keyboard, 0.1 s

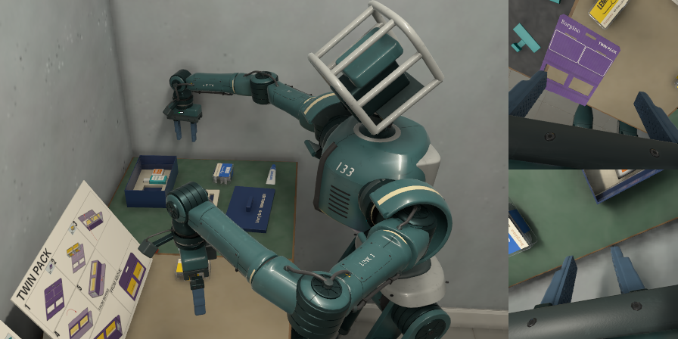R -249 949 1705, 0 100 0, -96 0 28, 44. L -131 804 828, 0 100 0, -21 0 98, 110. Base. Camera 1061, -1 54 84, 100 2 0

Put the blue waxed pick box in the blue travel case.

B 1 1 -0.3
